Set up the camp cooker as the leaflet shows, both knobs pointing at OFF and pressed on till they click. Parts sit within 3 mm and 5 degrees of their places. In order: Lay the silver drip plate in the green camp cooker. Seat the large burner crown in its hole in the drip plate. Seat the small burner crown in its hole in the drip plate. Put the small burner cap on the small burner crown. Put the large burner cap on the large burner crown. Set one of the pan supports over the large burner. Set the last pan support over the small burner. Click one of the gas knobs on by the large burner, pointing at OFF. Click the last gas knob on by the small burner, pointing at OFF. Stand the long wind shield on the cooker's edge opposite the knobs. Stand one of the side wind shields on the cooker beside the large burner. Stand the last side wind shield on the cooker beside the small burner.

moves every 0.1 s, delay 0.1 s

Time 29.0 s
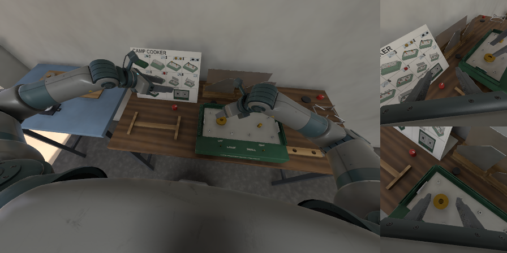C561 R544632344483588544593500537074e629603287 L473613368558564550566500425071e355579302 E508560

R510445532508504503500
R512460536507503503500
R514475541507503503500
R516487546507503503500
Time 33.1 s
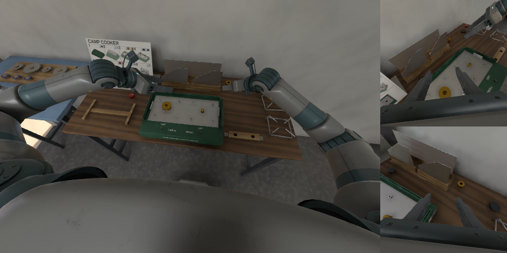C561 R558634387482572567597500526074e630606285 L473613368558564550566499425071e356579302 E508560

hold
hold
hold
hold
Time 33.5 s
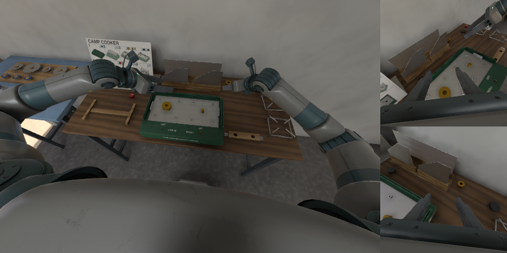C561 R558634387482572567597500526074e629606285 L473613368558564550566500425071e355579302 E508560

R504497511501500500500
R509495524502501500497
R515492541503501501500
R518491552504502501500
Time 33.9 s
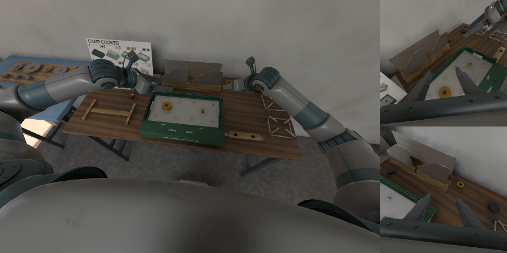C561 R559633391483572567597500525071e628605287 L473613368558564550566500425071e355579302 E508560

R520490554504502501500
R519490551504502501500
R518491548505502501500
R518494547505502501500
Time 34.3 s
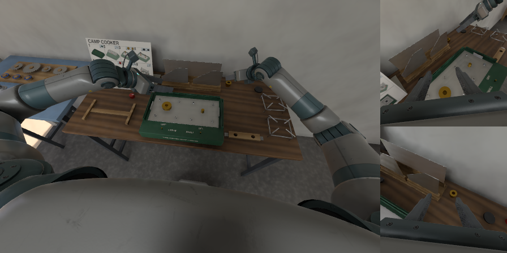C561 R565630407483569570597500523071e625602293 L473613368558564550566500425071e355579302 E508560

R516505542
R514519537503501501500
R512538531503501500500
R509553526503501500500
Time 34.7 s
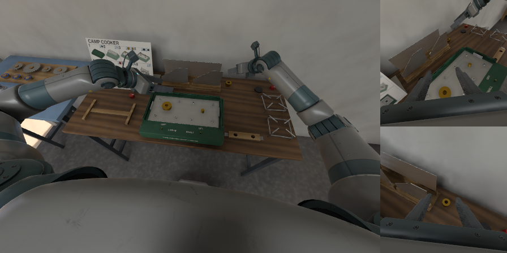C561 R570633421483566573597500522071e620602297 L473613368558564550566500425071e355579302 E508560

R508563522
R506565519502501500500e475518505
R503557516
R501546513
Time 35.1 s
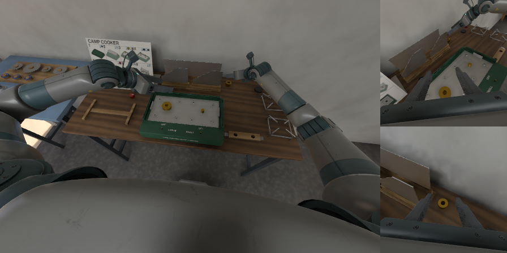C561 R573651428484565574598500522071e613607298 L473613368558564550566500425071e355579302 E508560

R499529508
hold
hold
hold
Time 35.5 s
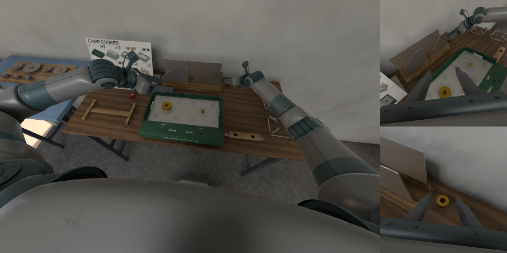C561 R573661431484564575598500521071e609609300 L473613368558564550566500425071e355579302 E508560

hold
hold
R500509503
R499519506
R498525510
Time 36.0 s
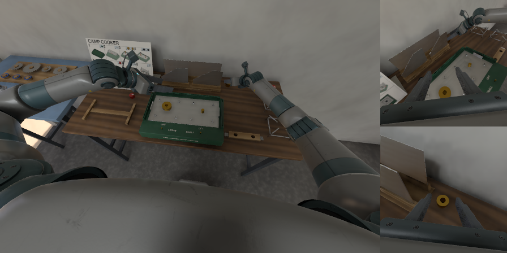C561 R572662432484565575598500521071e607610301 L473613368558564550566500425071e355579302 E508560

R497525510
R498517507
R499509503
hold
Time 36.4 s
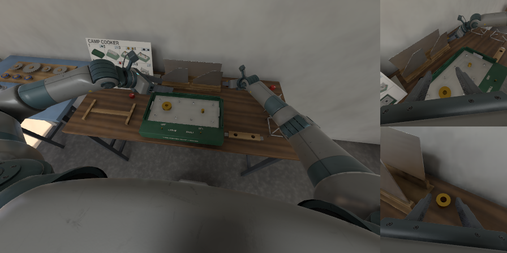C561 R572670435484564575598500521071e602610303 L473613368558564550566500425071e355579302 E508560

R500500499501500500460
R501499499501500501460
R501499499500500501460
R501499499500500500460
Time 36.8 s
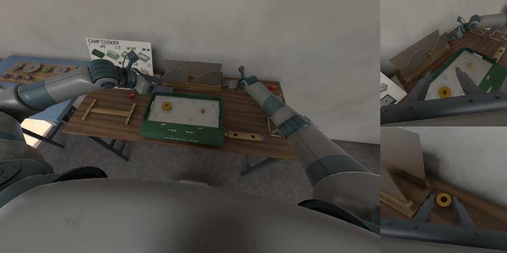C561 R572670435484564575598500521040e602610303 L473613368558564550566500425071e355579302 E508560

hold
hold
hold
R500487498
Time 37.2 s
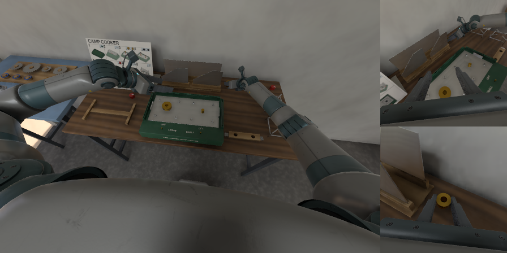C561 R572670435484564575598500521040e602610303 L473613368558564550566500425071e355579302 E508560

R500475498
R499457497
R497445494
R495436491500499501500
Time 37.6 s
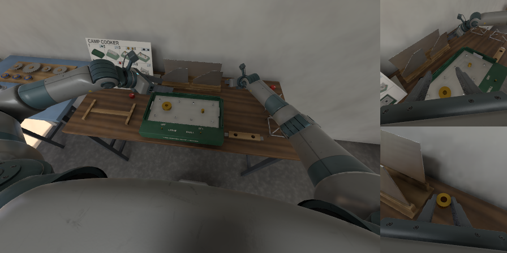C561 R572663435484564575598500521040e606608302 L473613368558564550566500425071e355579302 E508560

R494431488500498501500
R492428487500497501500
R490429485500496500500
R487435481500496500500
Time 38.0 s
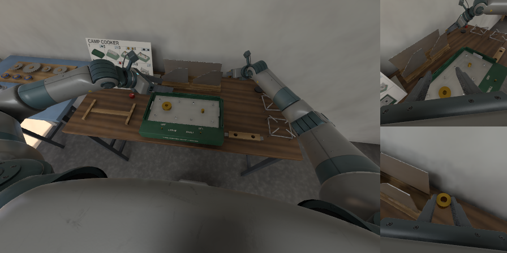C561 R569642432482564575597500523040e613602302 L473613368558564550566500425071e355579302 E508560

R485443477500495500500
R481460471500494500500
R477475465500493500500e515495492
R474489462500492500500e514501489
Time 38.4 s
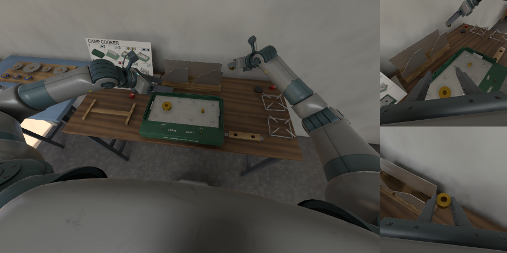C561 R564626425479564574596500528040e618598301 L473613368558564550566500425071e355579302 E508560

R472496460500492500500e512505487
R468501455500491501500e511509485
R465505450500490501500
R464508448500489500500
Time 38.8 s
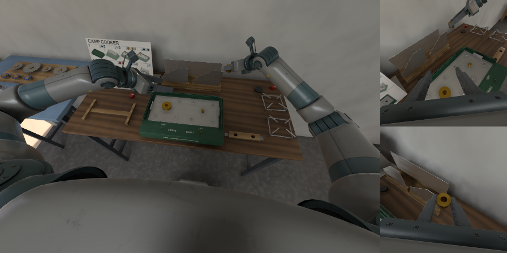C561 R555624413473564572593500536040e623600296 L473613368558564550566500425071e355579302 E508560

R464510449500489500500
R465511450500490500500
R465512450500490500500
R463513446500489500500
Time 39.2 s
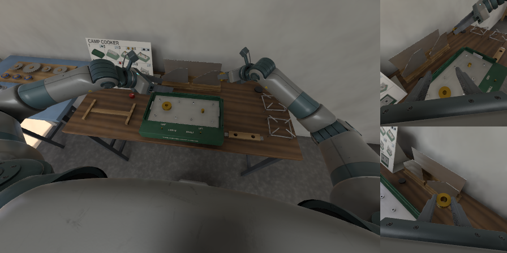C561 R544628398465564568589500546040e624605291 L473613368558564550566500425071e355579302 E508560

R461514443500489500500e503514485
R458515440500488501500
R458515439500488501500
R458515439500487501500
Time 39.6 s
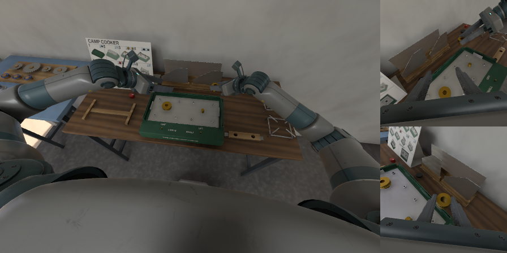C561 R530633378456564563582500557040e625610286 L473613368558564550566500425071e355579302 E508560

R460516442500488500500
R469518454500491500500
R479520468499494500500
R489516482
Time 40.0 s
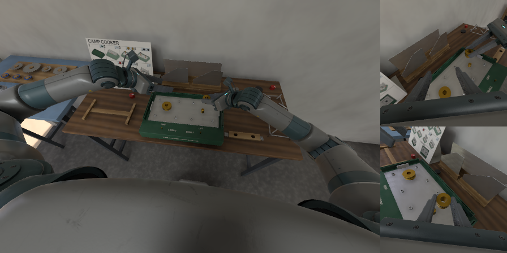C561 R519638364450564559576500565040e623616281 L473613368558564550566500425071e355579302 E508560

hold
R499503496500499500500
hold
hold
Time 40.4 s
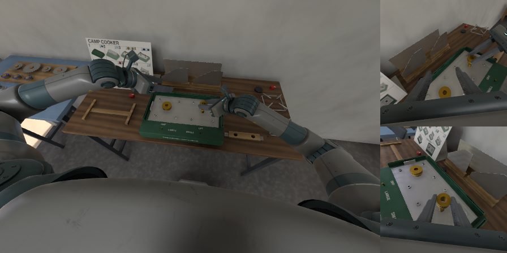C561 R517641361449564557574500567040e623617280 L473613368558564550566500425071e355579302 E508560

hold
R501506498e501500498
R501513498501499500500e501502495
R501516498e501504494
R501515498e500505494
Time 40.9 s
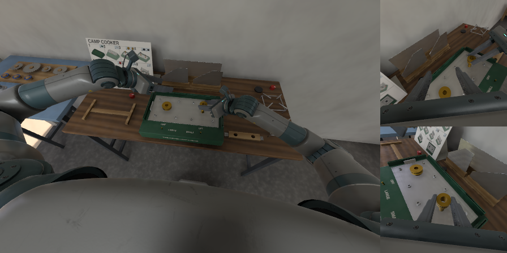C561 R517644361448564557574500567040e623618279 L473613368558564550566500425071e355579302 E508560

R501513499e499505495
R501514499e499505495
R501515498
R500516498
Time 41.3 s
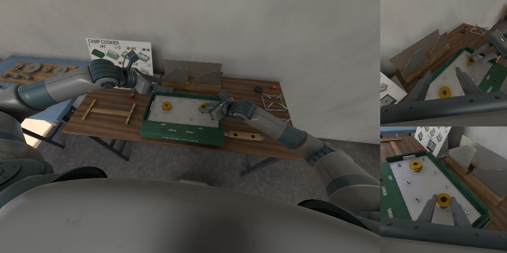C561 R518649361448564557574500568040e623619277 L473613368558564550566500425071e355579302 E508560

R501512499
hold
hold
hold
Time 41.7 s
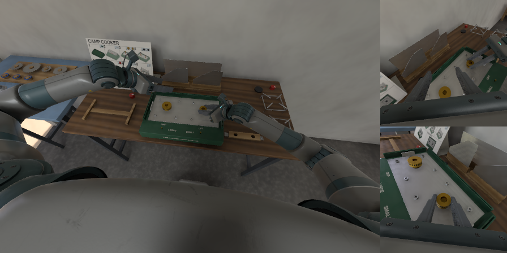C561 R518652361448564557574499568040e623620276 L473613368558564550566500425071e355579302 E508560

R500501498500500500520 L499506508499496501500
R501499498 L497514518498491502500
R503491495 L495523531496485504500
R507480493 L492530540495481505500
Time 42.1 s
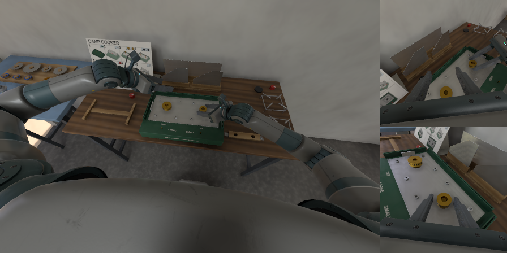C561 R518651361448564557574499568060e623620276 L472617375552566554573499431071e358582305 E508560

R514468490500501500500 L491534544494479505500
R521459489500502500504 L490535546493478505500e533523526
R530453491500504500500 L491534544493478504500e534520526
R537451493500506500503 L491532542494479504500
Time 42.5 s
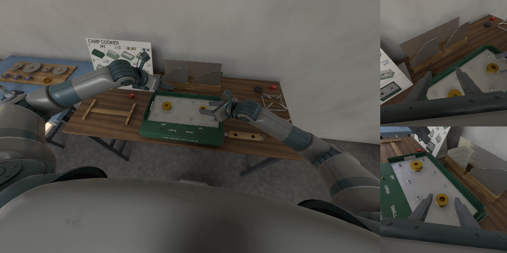C561 R523641358449564558575499566064e628616275 L469627387538572558585499447071e368589312 E508560

R542456495500507500500e531469493 L491533541494479504500
R544464495500506500500 L491535540494479504500
R544476495500506500500 L491540541493479504500
R543487495500505500503 L491546541493479503500
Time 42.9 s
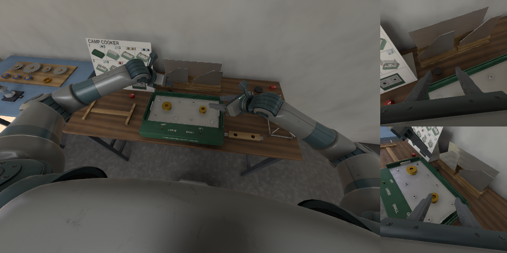C561 R536629357453564561579499561067e638607272 L466639400521577559594499467071e378595319 E508560

R542494495500505500500 L493552537494481502500
R542497495500504500500 L494554532495484502500
R546499495500505500500 L496549523
R549499495500505500500 L498539516
